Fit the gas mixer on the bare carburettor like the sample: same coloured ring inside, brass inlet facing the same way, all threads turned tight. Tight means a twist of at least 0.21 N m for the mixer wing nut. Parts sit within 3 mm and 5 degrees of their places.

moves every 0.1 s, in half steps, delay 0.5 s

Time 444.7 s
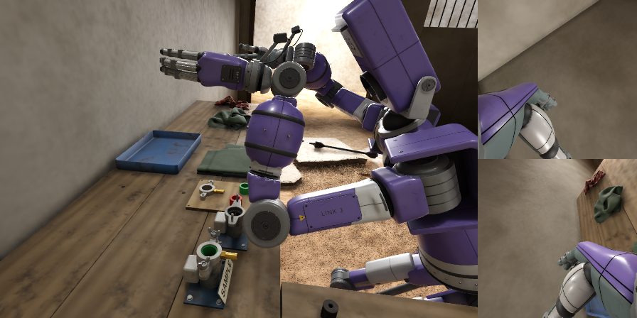C524 R499515498402485489484539591096t515488623i521606624m504606625r487607622e592553524 L470512407429492570569509572096t515512623i521394624m504394625r487393622e514588363

hold
B499498500
B497493500
B494486500
B491479500
B489474500
B487470500
B486466500
B485465500
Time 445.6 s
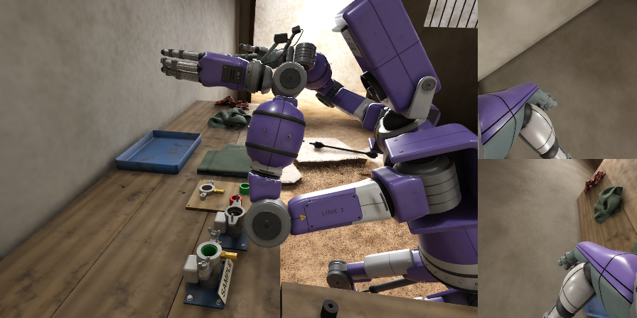C524 R500515500402485489484539591096t515488623i521606624m504606625r487607622e594553526 L472512409429492570569508572096t515512623i521394624m504394625r487393622e516588365

B485465500
B486467500
B487470500
B489474500
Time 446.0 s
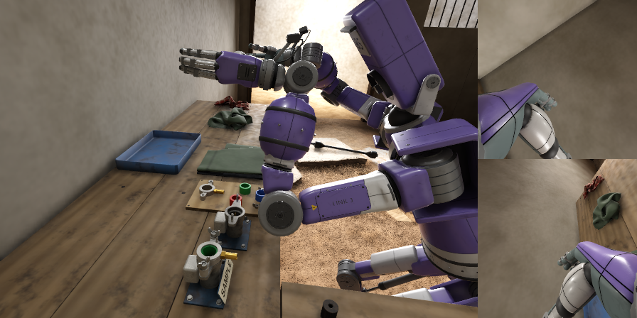C524 R510515510402485489484539591096t515488623i521606624m504606625r487607622e604553535 L481512419429492570569509572096t515512623i521394624m504394625r487393622e525588375

B491479500
B494486500
B497493500
hold
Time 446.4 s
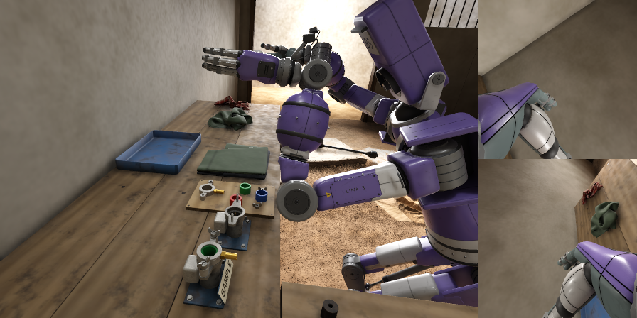C524 R520515521402485489484539591096t515488623i521606624m504606625r487607622e614553547 L492512430429492570569509572096t515512623i521394624m504394625r487393622e535588386

hold
hold
hold
hold
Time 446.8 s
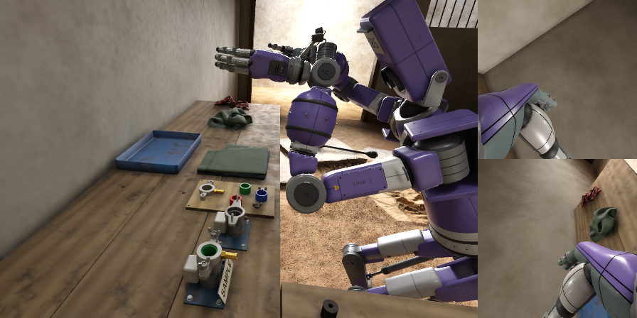C524 R526515527402485489484539591096t515488623i521606624m504606625r487607622e619553552 L497512436429492570569509572096t515512623i521394624m504394625r487393622e540588392

Lm500502500
Li498500500m500519499r500511501
Li496500500m500544485r500542494
Li495500500m502554462r502563467
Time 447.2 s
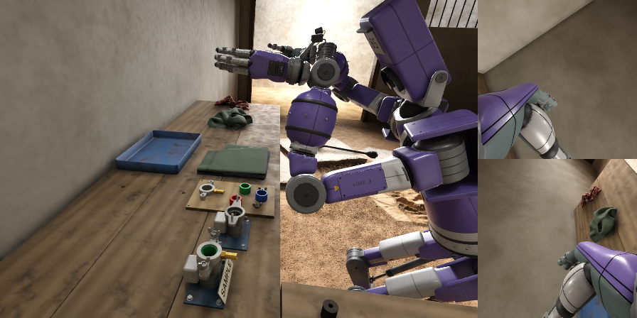C524 R525515526402485489484539591096t515488623i521606624m504606625r487607622e619553552 L497512435429492570569509572096t515512623i521394624m504394625r487393622e540588391

Lm502539457r503549448
Li498500500m502516470r502521457
Lr501502478
Lm500501494r500500492
Li500501500m500500496
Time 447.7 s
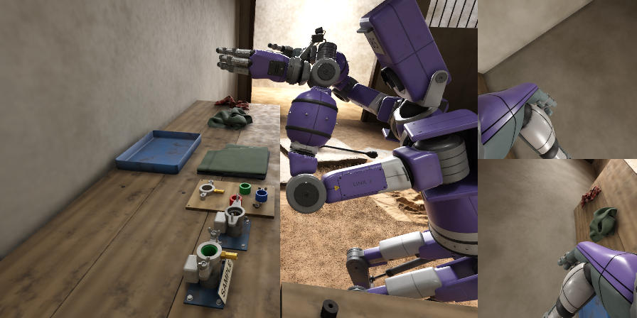C524 R525515526402485489484539591096t515488623i521606624m504606625r487607622e619553552 L497512435429492570569509572085t515512623i518395624m504429616r487425619e540588392

L500506500494502502500t500494501i500506501m500500497
L501514502487506505500t500489501i500511501
L501532504474512511500t500488501i500514501
L502552506458518519500t500487500i500514500
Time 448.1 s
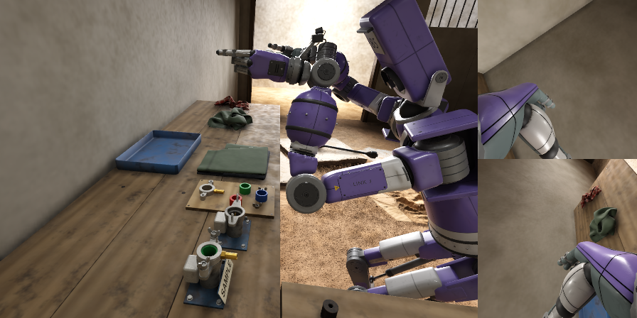C524 R525515526402485489484539591096t515488623i521606624m504606625r487607622e619553552 L497512435429492570569509572072t515512623i515395624m506456578r490460568e540588392

L503566508441524525500t500488500i500512500e529538386
L504578511428530530500t500494500i500506500e538520363
L507584514425534533500t500494500i500503500e545500359
L508586516423536534500t500495500i500505500
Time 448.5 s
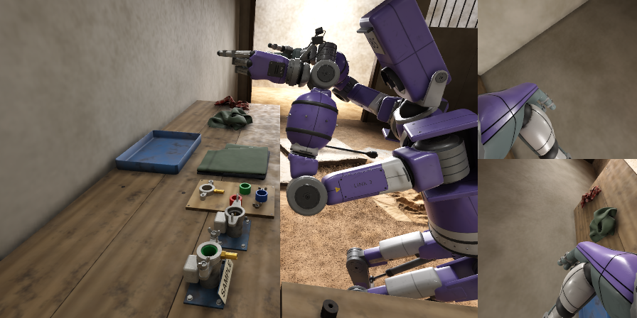C524 R525515526402485489484539591096t515488623i521606624m504606625r487607622e619553552 L497514436431495572571515569058t515504624i515404625m506456575r490460566e541591387

L508584516422534532500t501483498i501517498m500500497r500499498
L508582516422534532500t499500500i500501500m500501500r500499500
L507586519420534533500t499503500i499494500m500500501r500500501
L507588519423534534500i499491501
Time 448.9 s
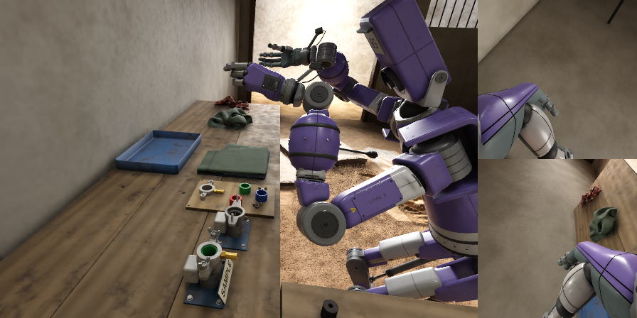C524 R525515526402485489484539591096t515488623i521606624m504606625r487607622e619553552 L498529438444518581574554540040t515492624i516417625m506456574r490460566e549595361

L507590519423534534500t500502500
L509592520422534532500
L510596522420534533500
L510600522422534532500
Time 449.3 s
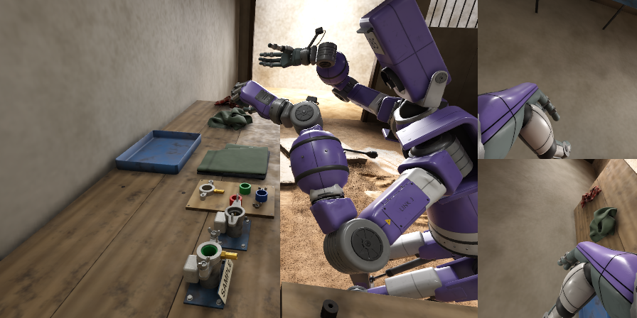C524 R525515526402485489484539591096t515488623i521606624m504606625r487607622e619553552 L500548442455551573561577484028t515484624i516425625m506457573r490459565e555584342

L512598521426532531500
L511594519430530531500
L510582517440526528500e474496541
L507568514452520521500e479496535
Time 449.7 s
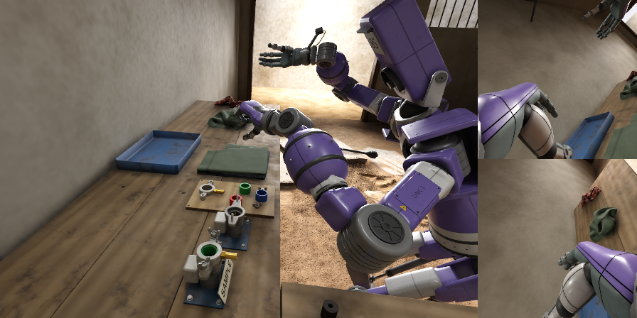C524 R525515526402485489484539591096t515488623i521606624m504606625r487607622e619553552 L502569445454575547533564431035t515488624i515419625m506456575r490460566e554575340

L505548509467514514500
L504532505477508508500
L501516502489504504500
L501504502496502501500
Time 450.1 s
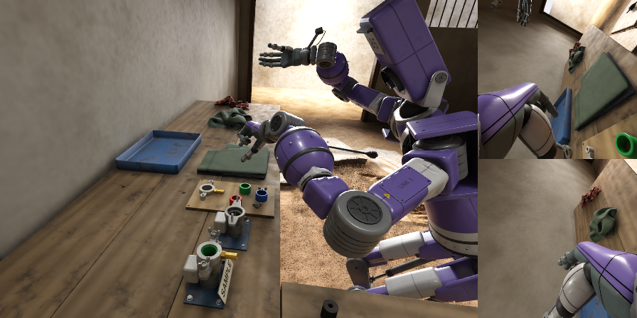C524 R525515526402485489484539591096t515488623i521606624m504606625r487607622e619553552 L504589448444581517504523403035t515488624i515419625m506456575r490460566e548575348

hold
L500500500
hold
L501508502
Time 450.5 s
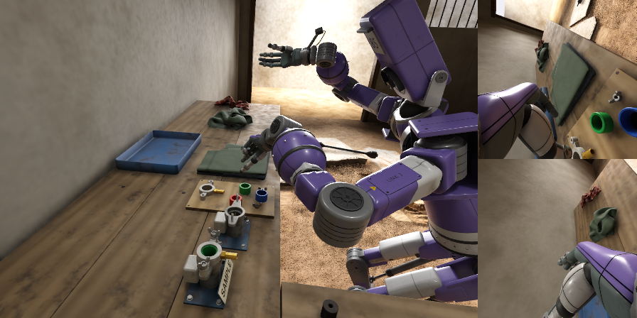C524 R525515526402485489484539591096t515488623i521606624m504606625r487607622e619553552 L504598449437578504494501400035t515488624i515419625m506456575r490460566e546575353

L503520501
L505536502
L507548502
L510556503
L508556504
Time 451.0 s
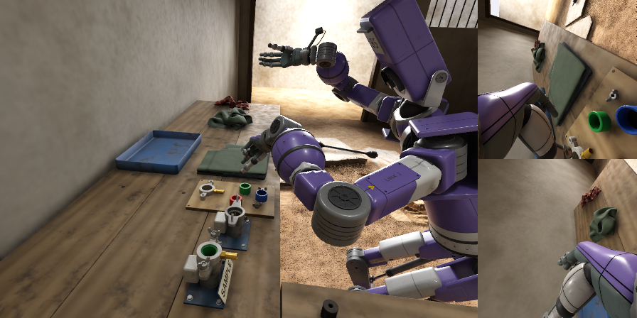C524 R525515526402485489484539591096t515488623i521606624m504606625r487607622e619553552 L504599450437578504493500400035t515488624i515419625m506456575r490460566e546575353

L508552504
L505544502
L503532501
L501520502
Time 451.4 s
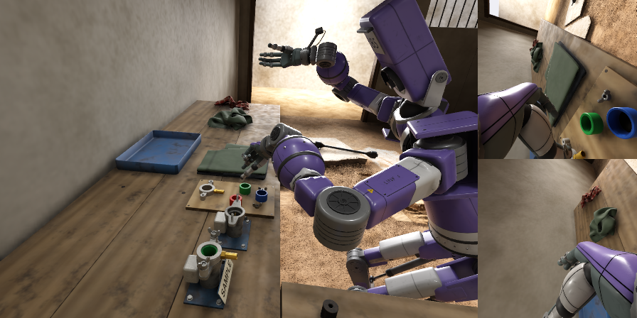C524 R525515526402485489484539591096t515488623i521606624m504606625r487607622e619553552 L506607450437578504493500400035t515488624i515419625m506456575r490460566e547579352

L500510500
hold
hold
L500500500t500499500
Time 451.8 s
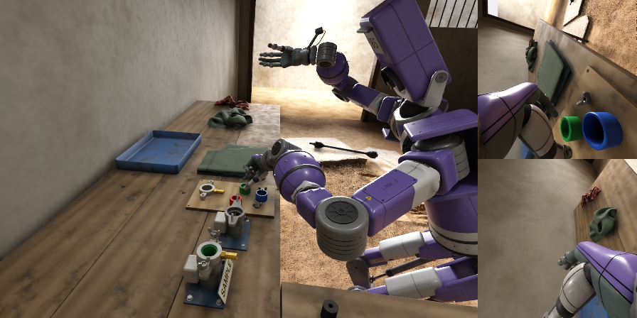C524 R525515526402485489484539591096t515488623i521606624m504606625r487607622e619553552 L507617451437578504493500400035t515488624i515419625m506456575r490460566e548584352

Lt500494500i500505500
hold
Li500505500
Lt500496500i500505500
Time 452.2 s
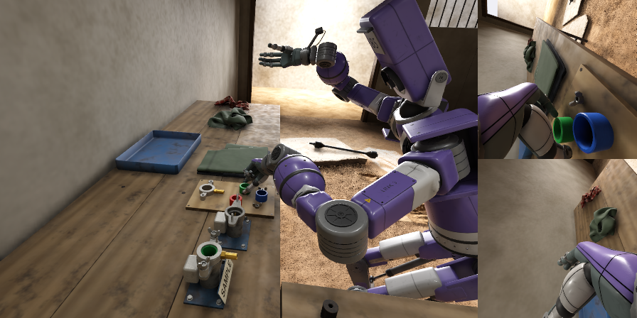C524 R525515526402485489484539591096t515488623i521606624m504606625r487607622e619553552 L507619451437578504493500400035t515487624i515419625m506456575r490460566e548585352

Li500505500
Lt500497500i500505500
Lt500496500i500505500
Lt501500500i500502500
Lt500496499i500505499m500500499r500500499
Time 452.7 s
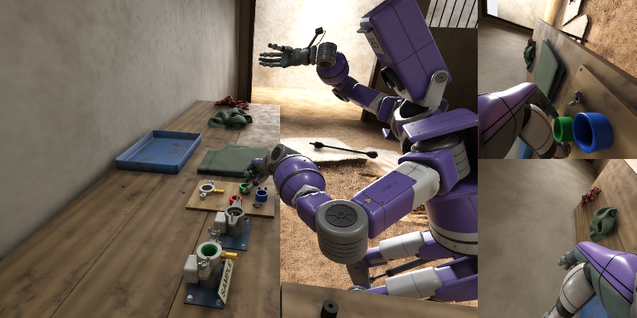C524 R525515526402485489484539591096t515488623i521606624m504606625r487607622e619553552 L507619451437578504493500400026t515482624i515425626m506456575r490460566e548585352

Lt501491499i501510498m500500497r500500497
Lt500488498i501512497
Lm500500497r500500497
Lt500487498i501512498m500500497r500500497
Lt501487498m500500497r500500497
Lm500500497r500500497
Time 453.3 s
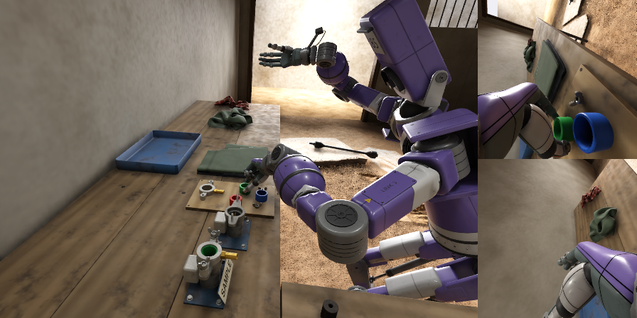C524 R525515526402485489484539591096t515488623i521606624m504606625r487607622e619553552 L507619451437578504493500400022t515480624i515429626m506456574r490460566e548585352

hold
Lm500500497r500499497
L500490500
L499474498500498500500m500500497r500499498
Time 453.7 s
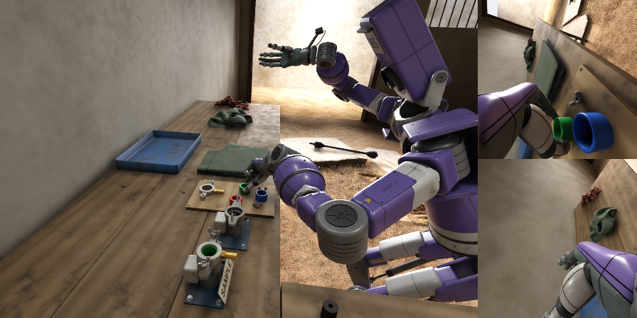C524 R525515526402485489484539591096t515488623i521606624m504606625r487607622e619553552 L507619451437578504493500400021t515479624i515429626m506456570r490460562e548585352

L496450478500490500500
L491430450499478498500t501488498m500499498r500499499e503460473
L486422424499470498500e512452457
L482424407500468500500e524452447
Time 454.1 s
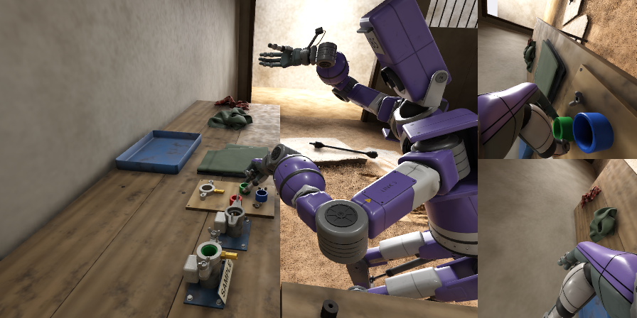C524 R525515526402485489484539591096t515488623i521606624m504606625r487607622e619553552 L507619451437578504493500400021t515479624i515429626m506456566r490459558e548584352

L479432395500468500500
L477438389500468500500
L477448389500468500500
L477458387500466500500
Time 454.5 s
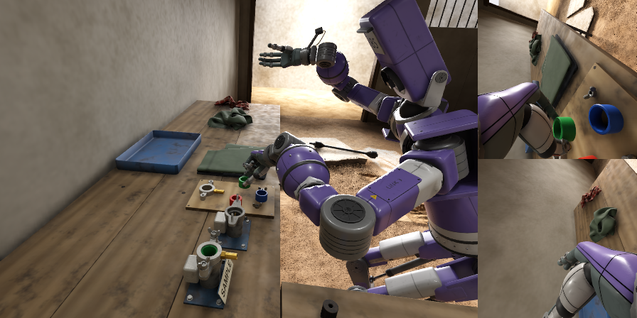C524 R525515526402485489484539591096t515488623i521606624m504606625r487607622e619553552 L505606441438578496507500400021t515479624i515429626m506455563r490458557e549577347

L480486403497468499500
L485516427497470499500
L490534459500480500500
L496534482
